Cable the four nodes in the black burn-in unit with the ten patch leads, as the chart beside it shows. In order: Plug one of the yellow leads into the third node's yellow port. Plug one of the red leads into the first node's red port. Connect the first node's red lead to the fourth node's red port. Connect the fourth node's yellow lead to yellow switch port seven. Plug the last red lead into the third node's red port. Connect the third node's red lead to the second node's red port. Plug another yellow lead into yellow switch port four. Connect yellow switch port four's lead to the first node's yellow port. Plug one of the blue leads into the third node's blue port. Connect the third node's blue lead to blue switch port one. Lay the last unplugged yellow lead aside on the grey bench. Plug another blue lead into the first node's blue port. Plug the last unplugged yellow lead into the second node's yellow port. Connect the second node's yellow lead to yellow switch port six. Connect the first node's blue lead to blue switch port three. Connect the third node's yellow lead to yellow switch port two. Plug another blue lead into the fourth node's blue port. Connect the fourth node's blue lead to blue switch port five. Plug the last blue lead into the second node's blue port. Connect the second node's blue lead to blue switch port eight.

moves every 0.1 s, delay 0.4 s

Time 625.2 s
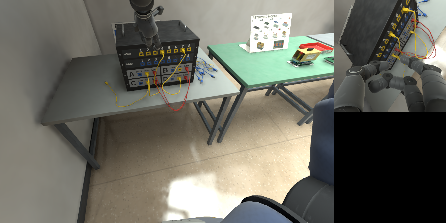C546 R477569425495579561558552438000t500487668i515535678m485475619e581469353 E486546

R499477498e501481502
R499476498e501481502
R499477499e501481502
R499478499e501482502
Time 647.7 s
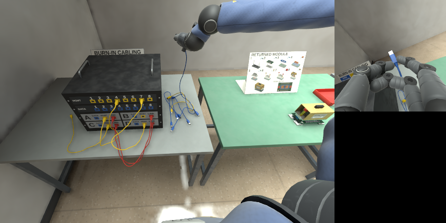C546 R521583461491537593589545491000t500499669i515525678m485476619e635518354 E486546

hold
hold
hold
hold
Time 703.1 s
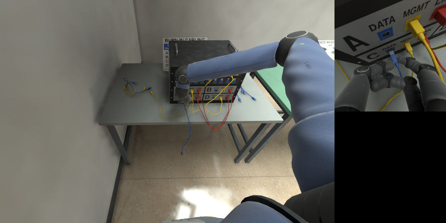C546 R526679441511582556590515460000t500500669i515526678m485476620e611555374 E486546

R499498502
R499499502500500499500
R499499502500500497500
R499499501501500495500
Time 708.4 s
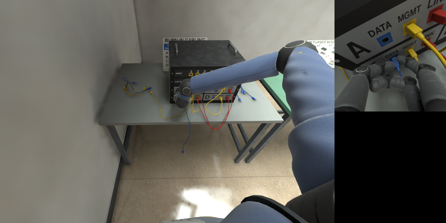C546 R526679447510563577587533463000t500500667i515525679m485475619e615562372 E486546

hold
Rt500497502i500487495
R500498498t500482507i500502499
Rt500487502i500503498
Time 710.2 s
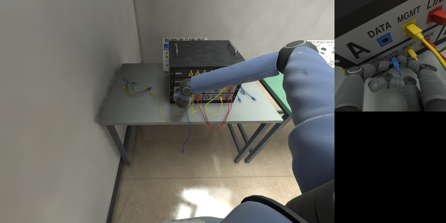C546 R526679447510563577587532463000t500484669i515527679m485475619e615562372 E486546

R500500492501505503500i500500497
Ri500502499
R499498499500501500500i500502501
Rt500501499i500502502
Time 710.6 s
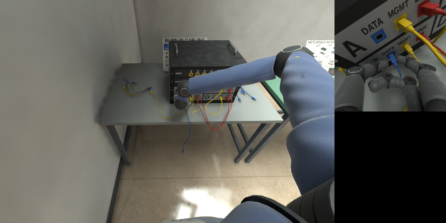C546 R527680443513563577581538455000t500484670i515525678m485475619e614567372 E486546

hold
Rt500514497i500491501
Rt500517495i500481493
Rt500514496i500481493
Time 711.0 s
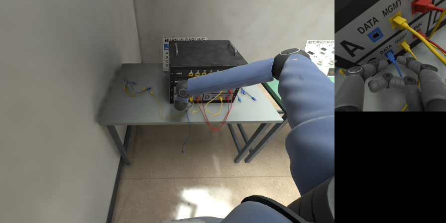C546 R527680443514563577578540453000t500484670i515526677m485475619e614569372 E486546

Rt500508497i500482492
Rt500513492i500482492
Rt500516490
Rt500518489
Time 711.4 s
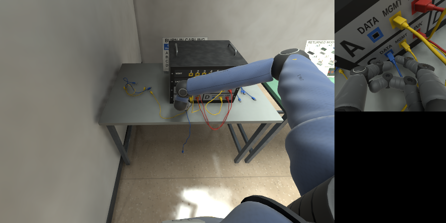C546 R527680442514563576578540453000t500495668i515520677m485475619e613569372 E486546

Rt500520488
Rt500520488
Rt500519488
hold
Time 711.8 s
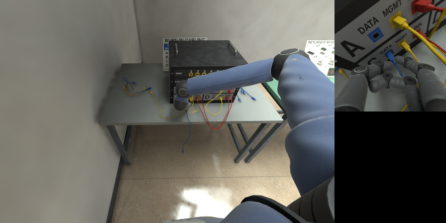C546 R527680443514563577578540453000t500497668i515520676m485475619e613569372 E486546

hold
R499498500
R498498502
hold
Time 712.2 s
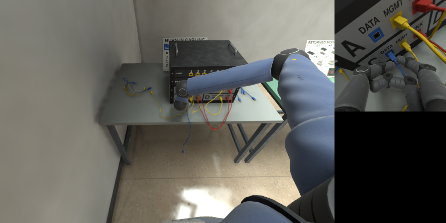C546 R527680443514563577578540453000t500500668i515523677m485476619e613569372 E486546

hold
hold
R499499504
R499499506
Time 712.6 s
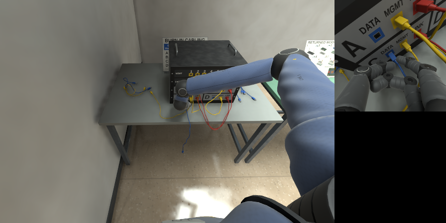C546 R526680443514563576578540453000t500502667i515524677m485476619e613569372 E486546

R499498506
Rt500497499
Rt500492500
Rt500489501
Rt500493499
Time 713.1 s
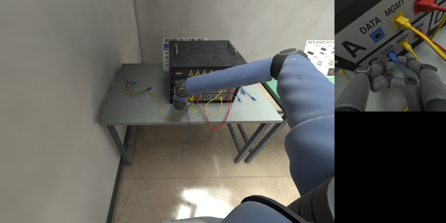C546 R526680444514563576578540452000t500503666i515526676m485476620e612569373 E486546

R498497501t500500497
R498497496t500507497
R499497494t500508499
R499497495t500517495
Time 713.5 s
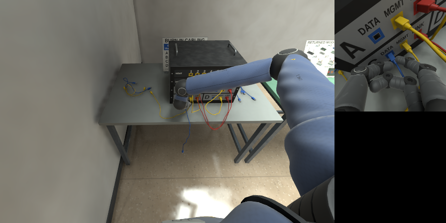C546 R526680444515563576578540452000t500495667i515520674m485475619e612570373 E486546

Rt500519492
Rt500521488
Rt500521487
R499498498t500520488
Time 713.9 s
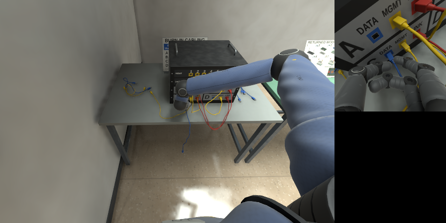C546 R527680443515563576578540452000t500493667i515517675m485475619e613570372 E486546

hold
hold
Rt500493503
hold
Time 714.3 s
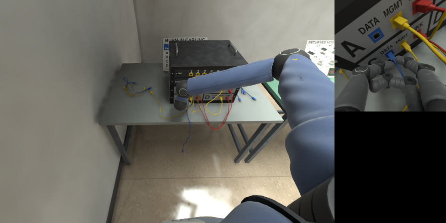C546 R527680443514563577579540453000t500498668i515521676m485475619e614569371 E486546

hold
Rt500496499
R498498501t500495499
Rt500494499
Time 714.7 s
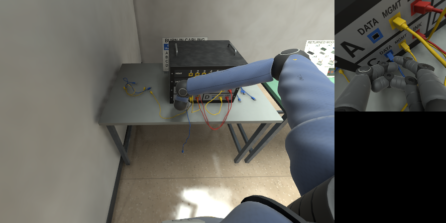C546 R527680443514563576578540452000t500506664i515517675m485477620e613570372 E486546

Rt500500499
Rt500488503i500510499
Rt500488505
Rt500489505i500514502
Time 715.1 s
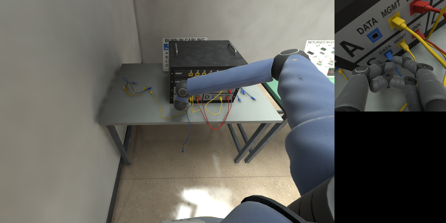C546 R527680442515563576578540452000t500500663i515513673m485475619e613570372 E486546

Ri500518504
Ri500516504
Rt500500501i500509503
Rt500501500i500502502
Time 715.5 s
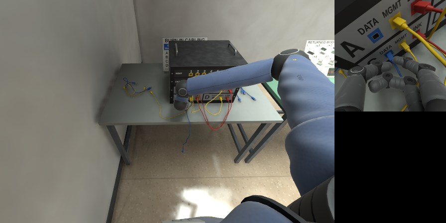C546 R527680443514563576578540452000t500490665i515518672m485475619e613570372 E486546

Rt500501500i500499502
hold
hold
R499493492
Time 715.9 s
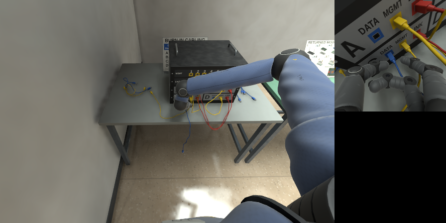C546 R527680443514563577578540453000t500486668i515536676m485475619e614569372 E486546

R499488483
R499483471
R499481462e497500501
R498482456e484484510
R498485455e468467518
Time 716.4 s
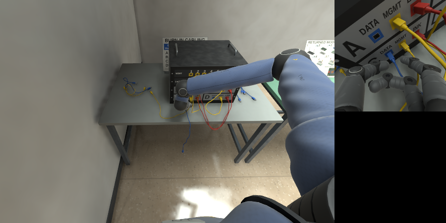C546 R527679441514563576578540453000t500487668i515535678m485475619e614569371 E486546

R498488460500501499500e456455521
R498491466500501499500e447448520
R499491470e439443518
R500491469e435444514
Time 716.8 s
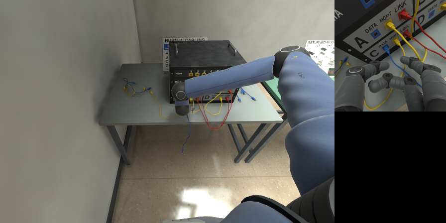C546 R527673425513563577578541453000t500487668i515535678m485475619e612568372 E486546

R500490468e430450510
R500491467e428458506
R500492471e435466502
R500494477499501499500e456478499
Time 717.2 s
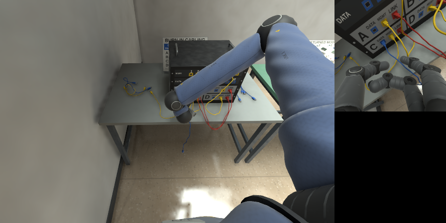C546 R527668410512562577579541454000t500487668i515535678m485475619e592545380 E486546

R500496487e481489499
hold
hold
R499499498
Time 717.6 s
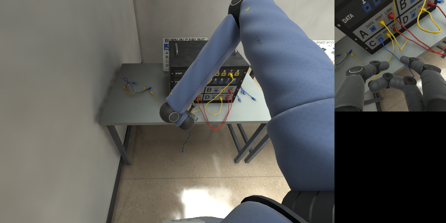C546 R528665399513562577579541454000t500487668i515535678m485475619e563527383 E486546

hold
hold
hold
hold
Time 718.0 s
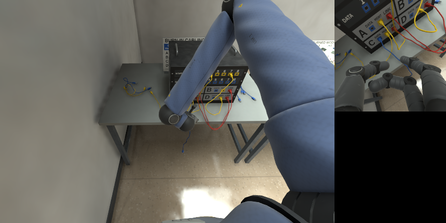C546 R528664397514563577578540453000t500487668i515535678m485475619e556524383 E486546

R499499498
hold
R499499498
hold
hold
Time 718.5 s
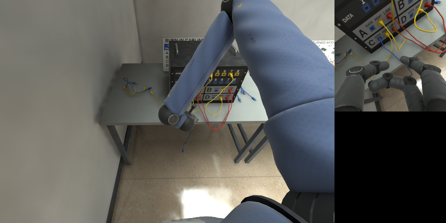C546 R528664397514563577578540453000t500487668i515535678m485475619e556524383 E486546

Rt500491501i500496500
hold
hold
hold
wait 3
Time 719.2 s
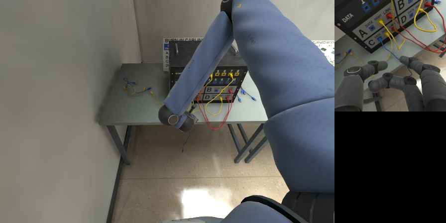C546 R528664397514563577578540453001t500480669i515532678m485475619e556525383 E486546

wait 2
R499499497500504503500
R500499496499509506500e509495500
R506498492495514511500e528485496
R513498488492517515500e557482493
R518498483490519518500e579487489
R520499481490519520500e589493484
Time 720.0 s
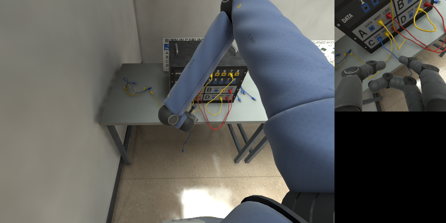C546 R528664396514563576577542451003t500478669i515531678m485475619e555525383 E486546

R519499483491518520500
R517498484491517519500
R516498484491516518500
R516498485493514517500
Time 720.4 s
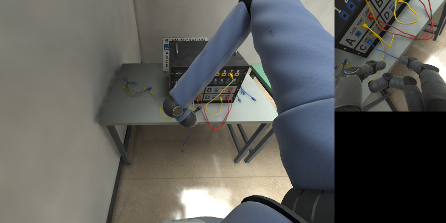C546 R534665392518573566553549431003t500478669i515531678m485475619e572519380 E486546

R516499484493513517500
R516500485494513517500
R516499487494513517500e579520452
R517499488495512516500e576522447
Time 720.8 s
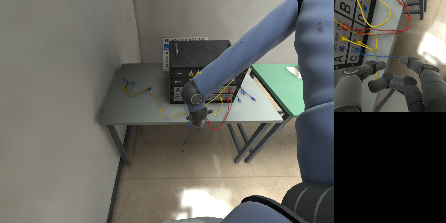C546 R540665385511584552520550416003t500478669i515531678m485475619e604518372 E486546

R516501489495511516500e571526444
R516510490494511516500
R515519493492512517500
R514530495491512518500
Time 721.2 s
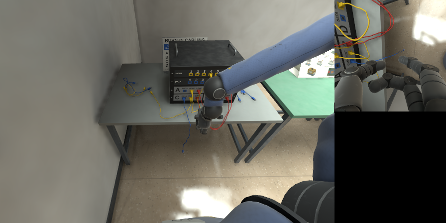C546 R547666379500590543491543410003t500478669i515531678m485475619e635524356 E486546

R509546497489511518500e534538462
R504559499488510517500e517534481
R502565500489509517500e508533492
R502563500491509517500e505532495
